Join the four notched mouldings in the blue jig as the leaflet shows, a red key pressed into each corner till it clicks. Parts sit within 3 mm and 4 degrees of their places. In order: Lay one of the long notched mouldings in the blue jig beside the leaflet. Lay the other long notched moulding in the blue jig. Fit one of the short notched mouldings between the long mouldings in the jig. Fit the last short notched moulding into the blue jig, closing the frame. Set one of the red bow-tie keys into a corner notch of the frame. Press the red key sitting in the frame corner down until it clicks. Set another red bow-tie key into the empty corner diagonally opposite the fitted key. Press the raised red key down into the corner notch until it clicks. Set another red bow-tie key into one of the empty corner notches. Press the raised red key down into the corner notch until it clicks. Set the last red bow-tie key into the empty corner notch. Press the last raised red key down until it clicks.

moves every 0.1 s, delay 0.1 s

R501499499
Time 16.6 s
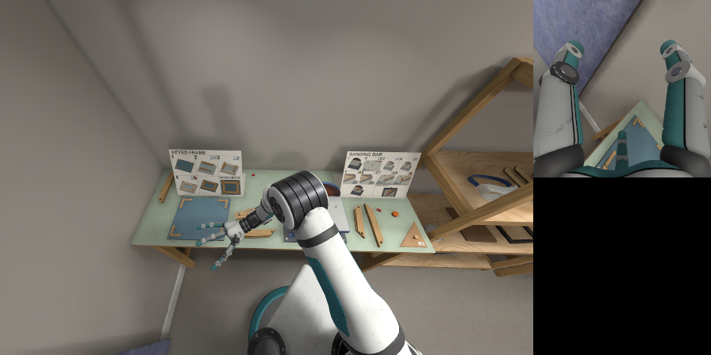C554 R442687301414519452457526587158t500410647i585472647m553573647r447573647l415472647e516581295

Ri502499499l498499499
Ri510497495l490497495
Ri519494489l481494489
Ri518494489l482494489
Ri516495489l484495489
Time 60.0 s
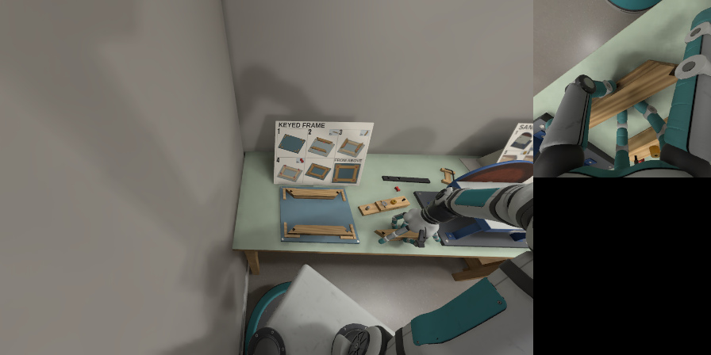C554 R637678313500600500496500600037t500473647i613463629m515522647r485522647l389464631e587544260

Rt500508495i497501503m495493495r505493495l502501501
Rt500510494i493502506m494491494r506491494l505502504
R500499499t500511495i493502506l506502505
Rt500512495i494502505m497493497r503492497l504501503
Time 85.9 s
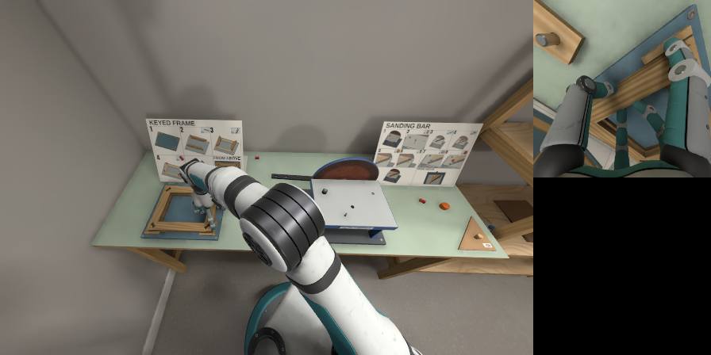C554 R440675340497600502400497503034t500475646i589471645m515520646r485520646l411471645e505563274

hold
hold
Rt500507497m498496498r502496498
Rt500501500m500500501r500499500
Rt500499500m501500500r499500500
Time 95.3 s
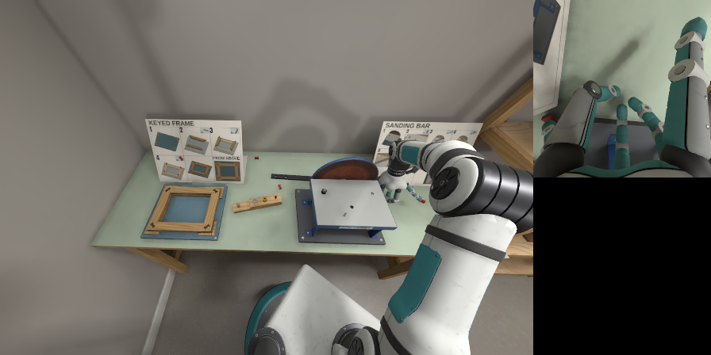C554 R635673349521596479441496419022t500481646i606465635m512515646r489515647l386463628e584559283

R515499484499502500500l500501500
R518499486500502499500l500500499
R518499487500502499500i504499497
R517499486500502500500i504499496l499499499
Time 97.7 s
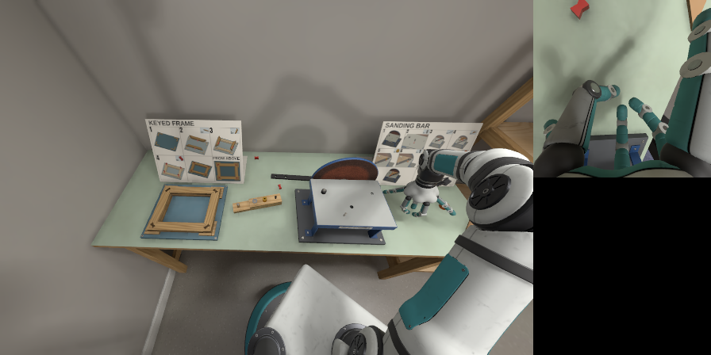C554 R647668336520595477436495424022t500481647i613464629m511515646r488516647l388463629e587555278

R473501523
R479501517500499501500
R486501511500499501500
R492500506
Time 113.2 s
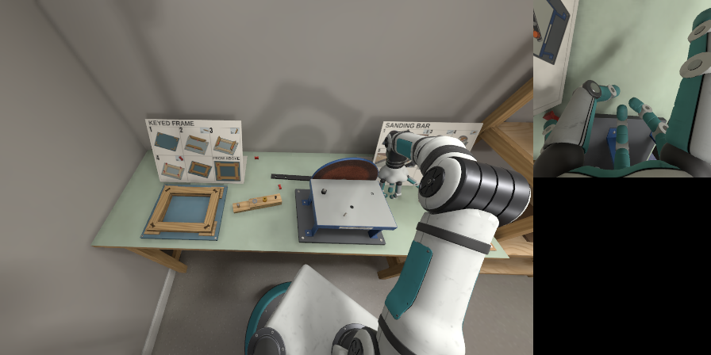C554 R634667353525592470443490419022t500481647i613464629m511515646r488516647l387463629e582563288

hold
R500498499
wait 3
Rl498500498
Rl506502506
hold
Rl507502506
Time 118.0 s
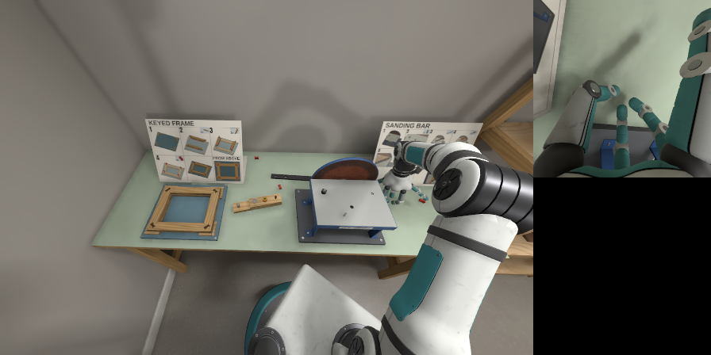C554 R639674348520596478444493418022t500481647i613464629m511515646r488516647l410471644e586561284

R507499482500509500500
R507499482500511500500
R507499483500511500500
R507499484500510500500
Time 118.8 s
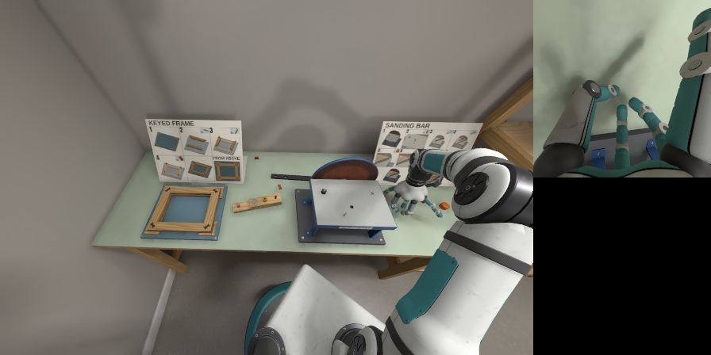C554 R645674336514596475427493432022t500481647i613464629m511515646r488516647l410471644e589559280

R497488501
R498483500
R499487500500501500500
hold
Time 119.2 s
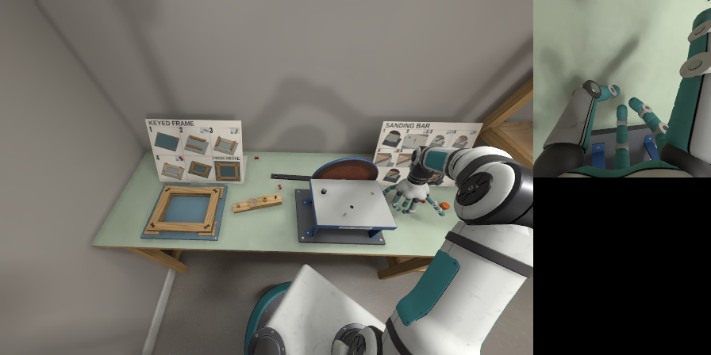C554 R644669337514596475427493432022t500481647i613464629m511515646r488516647l410471644e588557278

hold
hold
R499496499507503496500l481494488
R499492499514507491500
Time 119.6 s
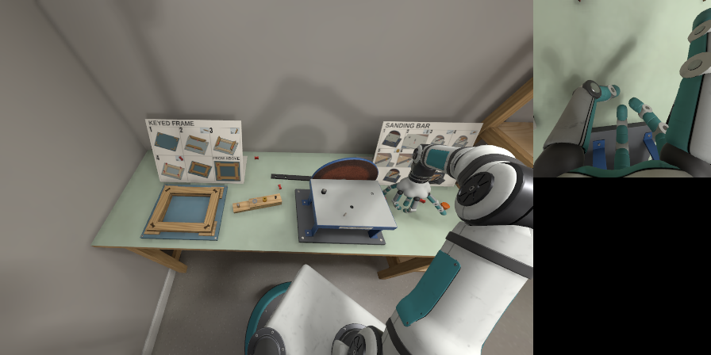C554 R644669337514596475426494433022t500481647i613464629m511515646r488516647l410471644e587555277

R498487499518512489500l485495490
R497486501519517490500l492497494
R497486502521519492500l495498496
R498487502521519493500l496499497
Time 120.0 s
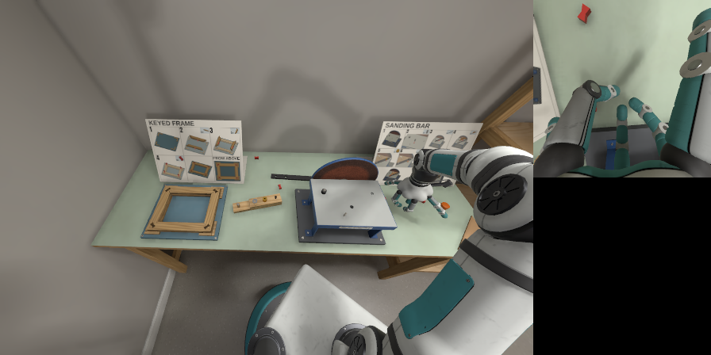C554 R643664339527596497415522452022t500481647i613464629m511515646r488516647l390464632e581545268

R498487502521520496500
R497488503520521499500
R498489503519522501500
R498490504519522502500
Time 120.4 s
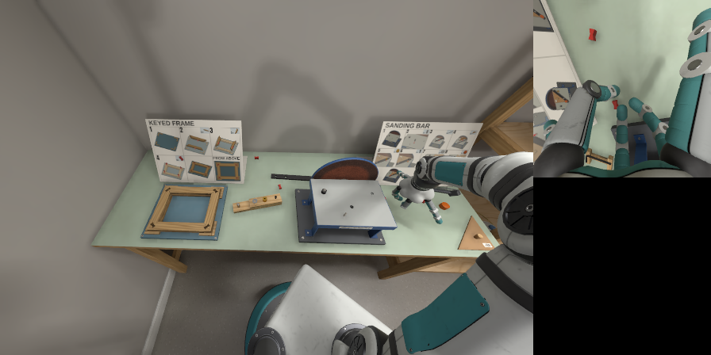C554 R642659341533593516407535488022t500481647i613464629m511515646r488516647l387464629e577540260

R497491506519523505500
R495493507517523507500
R496497509513523510500
R495502510510523513500
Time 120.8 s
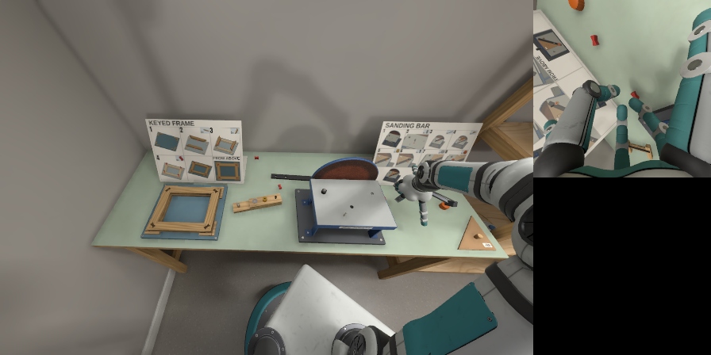C554 R641656345534590528408526529022t500481647i613464629m511515646r488516647l387464629e575539258

R496506510506524516500
R497509509503524516500
R498511508504523515500
R497511506505521512500
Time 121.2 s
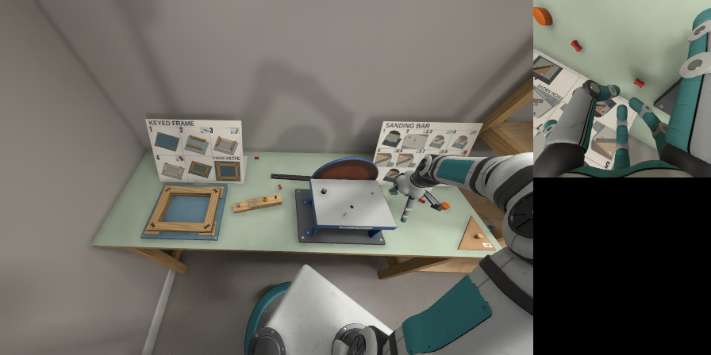C554 R639659349524594525421503561022t500481647i613464629m511515646r488516647l387464629e579542263

R497509504505516508500
R498508502505511505500
R499505501504507502500
R500502500503503501500
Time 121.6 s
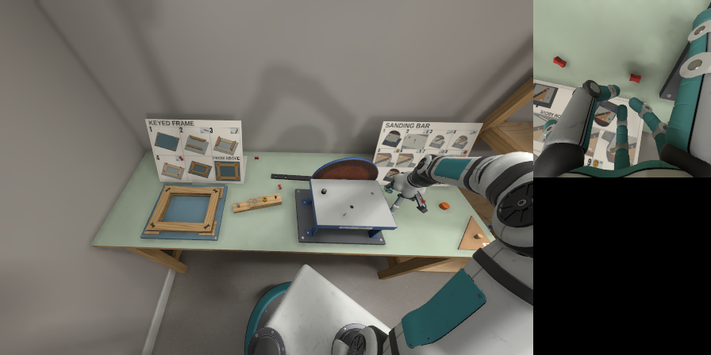C554 R638663351519594528437490577022t500481647i613464629m511515646r488516647l387464629e581544265

hold
R500499498500500500500
hold
hold
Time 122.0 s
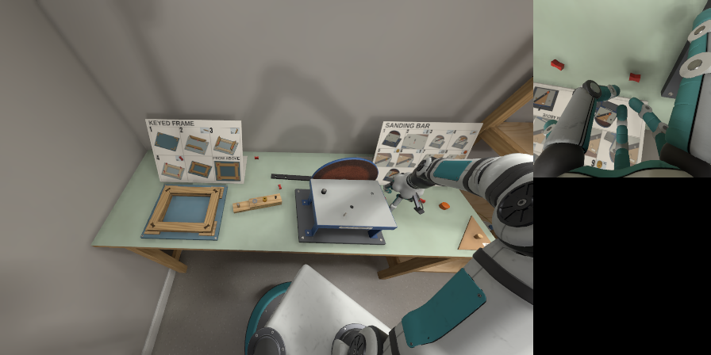C554 R638664351519594528438489578022t500481647i613464629m511515646r488516647l387464629e580544265

hold
R511488498503509501500
R522477496507517502500
R526475494512521501500
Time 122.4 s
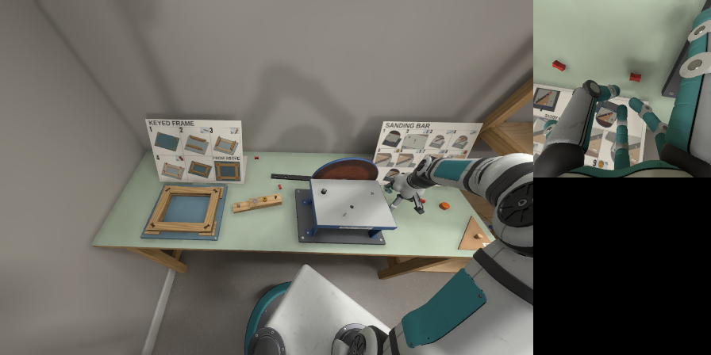C554 R641661351521593529446486583022t500481647i613464629m511515646r488516647l387464629e581543263

R525480494516522499500
R527485494516523500500
R529489494514524503500
R531495495511525506500
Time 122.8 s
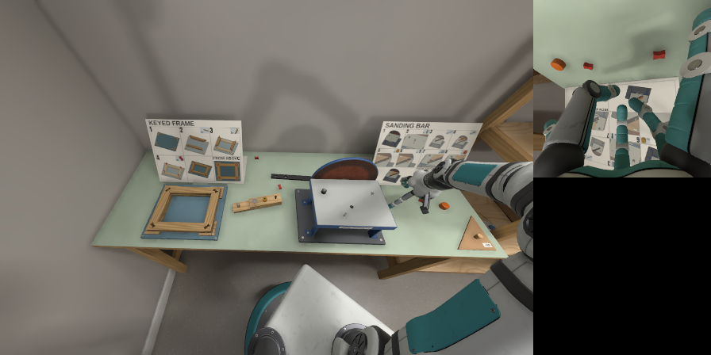C554 R652653350531586540475467591023t500481647i613464629m511515646r488516647l387464629e581541258

R532500495508525509500
R531506495503525513500
R529510496499524515500
R527514496497522515500
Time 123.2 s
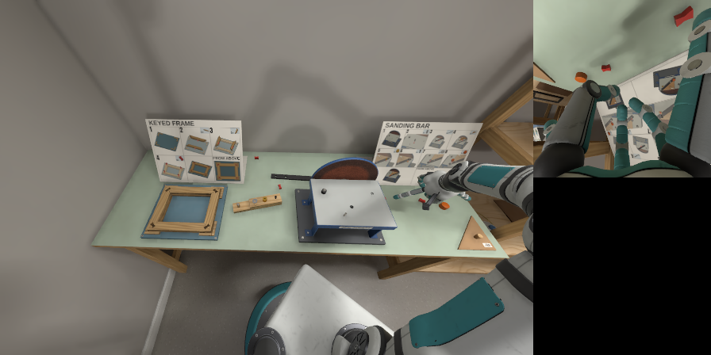C554 R666654348532588535516458590023t500481647i613464629m511515646r488516647l387464629e589546262

R525517497496520513500
R521517497498516509500
R515514497501512505500
R509508497501507502500
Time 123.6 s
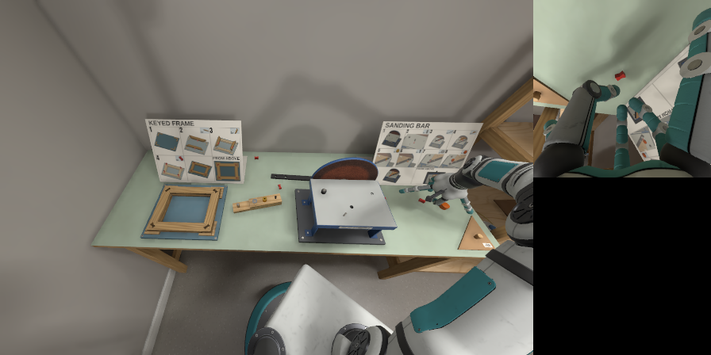C554 R675662346525594524546467583023t500481647i613464629m511515646r488516647l387464629e597554268

R504504498501503501500
R502501499
hold
R500499499500500499500
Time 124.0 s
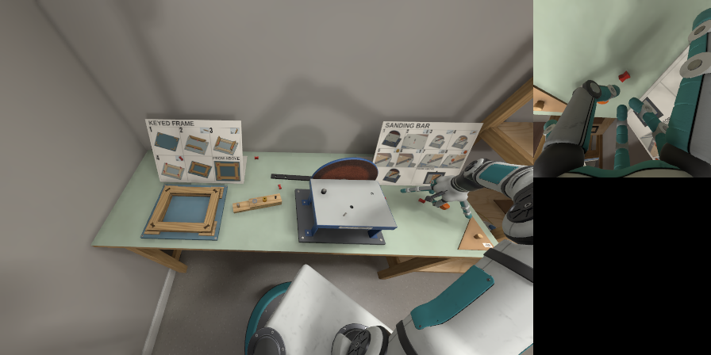C554 R677664346524594524550467580023t500481647i613464629m511515646r488516647l387464629e598555268

hold
hold
hold
R502503504496500505500
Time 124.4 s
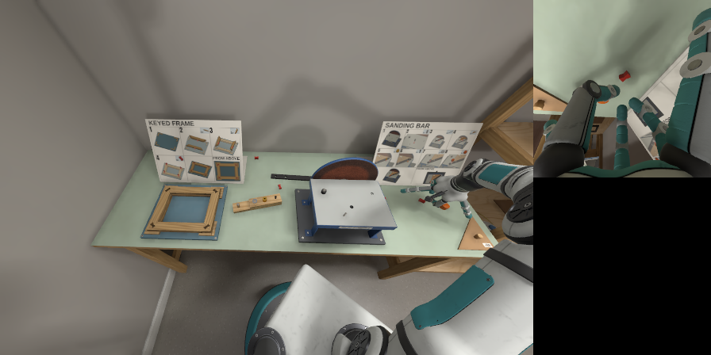C554 R677664346525594524550466580023t500481647i613464629m511515646r488516647l387464629e598555268

R504507509491500509500
R505512511488500512500
R504514509488500512500
R503518506489500511500
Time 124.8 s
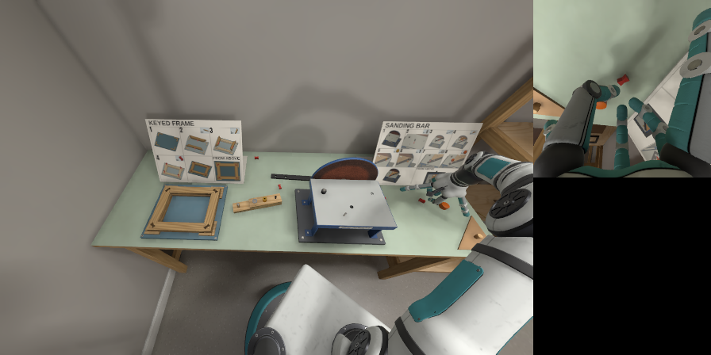C554 R678668349512599511553485583023t500481647i613464629m511515646r488516647l387464629e605569277

R502521504491500510500
R501520502495500506500
R500517500498500502500
R499510499
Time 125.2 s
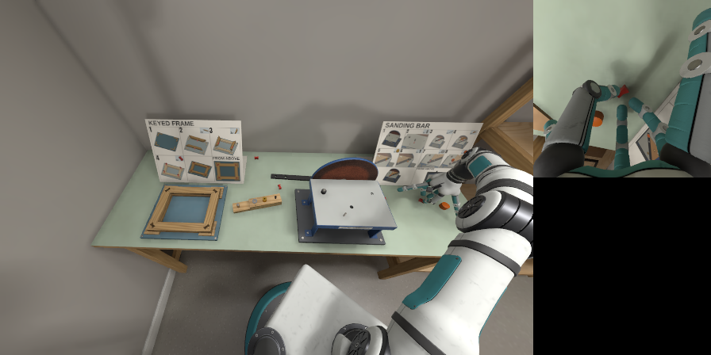C554 R679677351500600500554500584023t500481647i613464629m511515646r488516647l387464629e610583282

R500505499
R500501499
R500500499
hold
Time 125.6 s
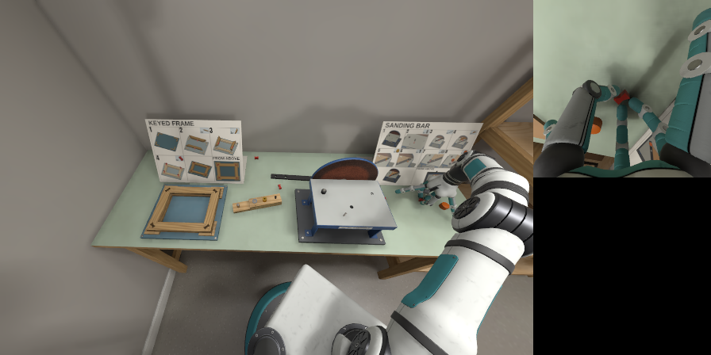C554 R679679351500600500554500584023t500481647i613464629m511515646r488516647l387464629e611583282

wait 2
Rt500503500m498498500r502497500
Rt500505500m497496500r503496500
R499500499t500505500r503496500
Rt500505500m497496500r503495500
Rt500505500m497496500r503495500
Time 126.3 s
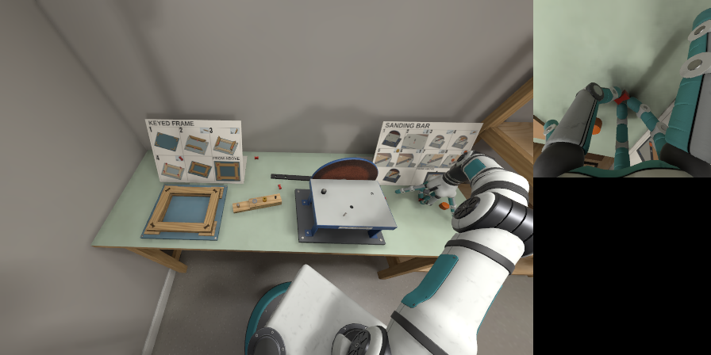C554 R679679351500600500554500584014t500486647i613464629m509512647r491512647l387464629e611583282

Rt500505500m497496500r504495500
Rt500502499m499498499r502498499
R500499499t500505496i497501503m498496497r503496496l502500501
Rt500506495i494501505m497495496r503495495l505501505
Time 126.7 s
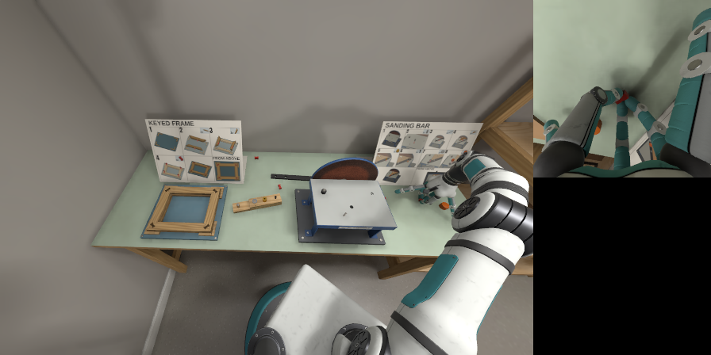C554 R679679351500600500554500584009t500488648i613464629m507511647r493510648l387464629e611583282

Rt500507496r503495497l506502505
Ri494502505l506502505
Ri494502505l506502505
Ri494502505l506502505
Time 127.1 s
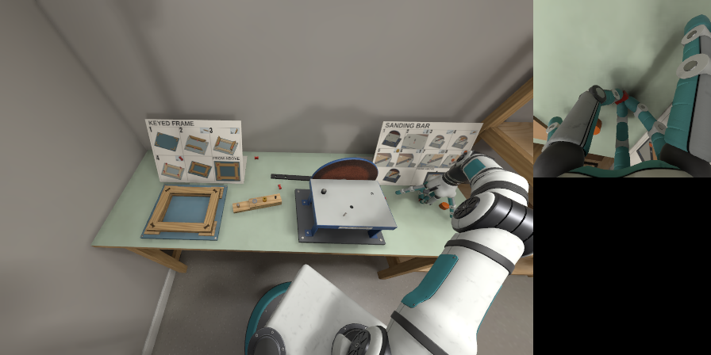C554 R679679351500600500554500584007t500488646i606465635m507510646r494509647l394466635e611583282

Ri494502504l506502504
Ri494502504l504501503
R499486499501500499500
R497464498502501498500t500506497i495502503m497495497l502501501
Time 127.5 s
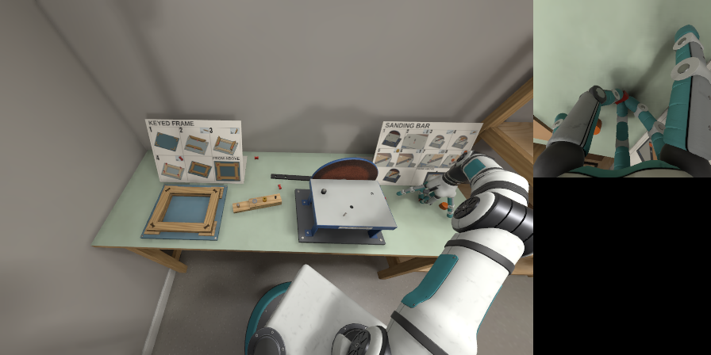C554 R679679351500600500554500584007t500489646i599468640m507510646r494509647l400467640e610582282

R494448498505502496500l501500500
R490445497509503493500
R487446497511504490500t500505498i498501501m497495498r501497499l502501501
R486442497512505489500i501500500m498496498
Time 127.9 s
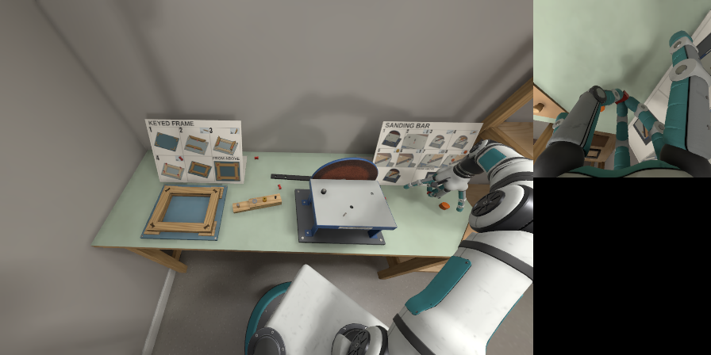C554 R676658351509599509557487581007t500489646i595469642m507510646r494509647l401468640e601562273

R485437498514505489500i502499499l501501500
R484434497515505490500i503499498l499500499
R482433496515506491500i503499498
R475436497513505493500
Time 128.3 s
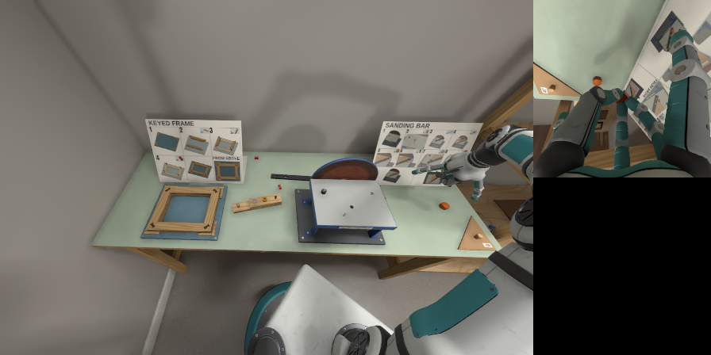C554 R670631351526592528559462572008t500488647i597469641m507510647r494509647l403469641e585543259

R466440497511504496500l498499499
R456448497509503499500
R448455496507502502500m498495498r501496498
R442463496504500504500i499500500m498495497l501500501
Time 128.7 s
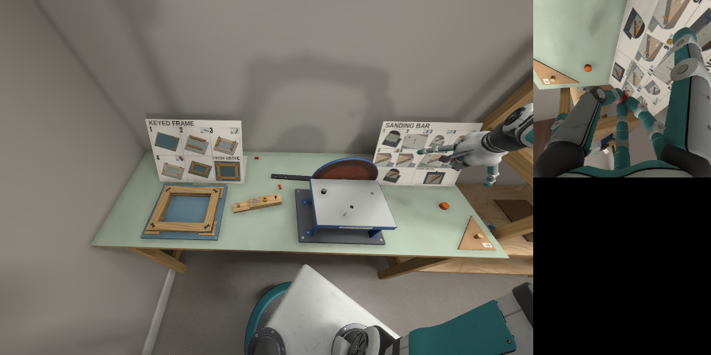C554 R654607351533585540560448561008t500488647i599468640m507510647r494509647l401468639e569533245

R439469497503499505500t501507496i498500501m497494497r501495497l503501502
R436475497502499506500i497501502l504501502
R434479496502498506500i497501502l504501502
R433482496501498506500i497501502
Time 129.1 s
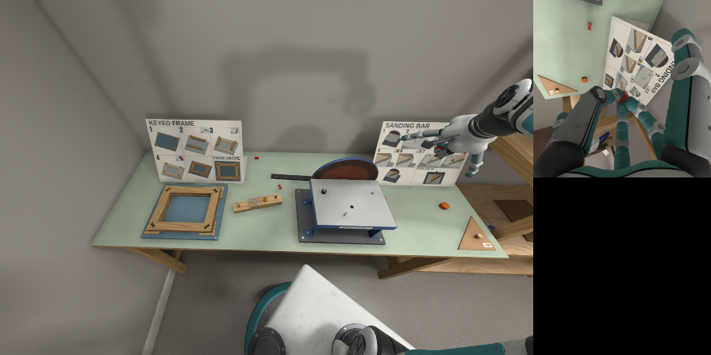C554 R627594350527585545563449559007t500488647i597469641m507510647r493509647l404469641e558529232

R433485497501497507500
R432489498501496507500m498494497l502501501
R432491498501496507500
R431493498500495507500
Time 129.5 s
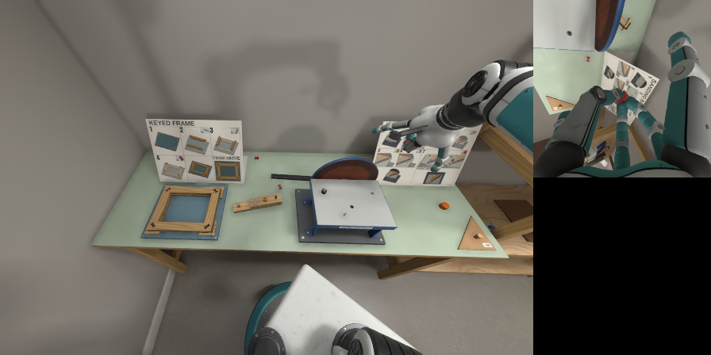C554 R598589349518586548565453560007t500488647i594469643m507510647r493509647l406469642e553529222

R432494499500495507500
R432497500500494507500
R431498501501494507500
R431499502500494507500
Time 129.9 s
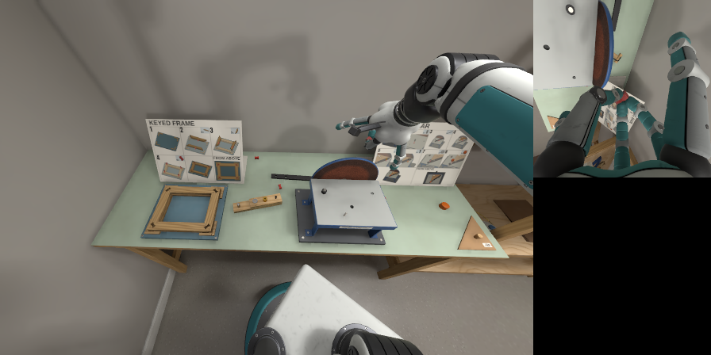C554 R568587350507587549564458564007t500488647i594469643m507510647r493509647l406470643e553529217

R431500502500494507500
R431502504500494507500
R431503504500494507500
R432504505499494507500
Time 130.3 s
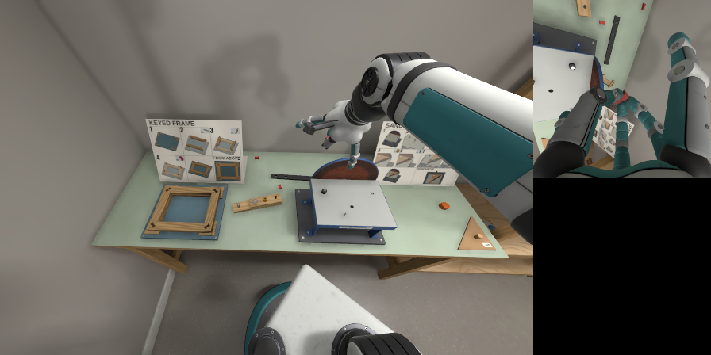C554 R538587351495587550563464569007t500488647i594469643m507510647r493509647l407470643e555529219

R432506506499495507500
R432509507499496507500i499500500r500496499
R432510507499496507500
R432513507499496507500
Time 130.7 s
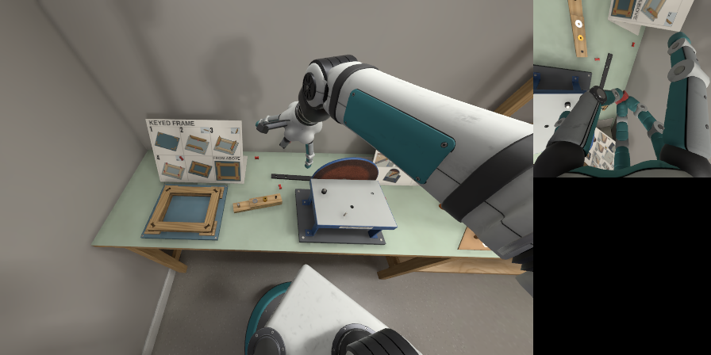C554 R509590354485586548562470573008t500488647i593470643m507510647r493509647l407470643e552529229

R432515507499497507500
R433519507498498506500
R435523508497498506500
R438529508496499505500
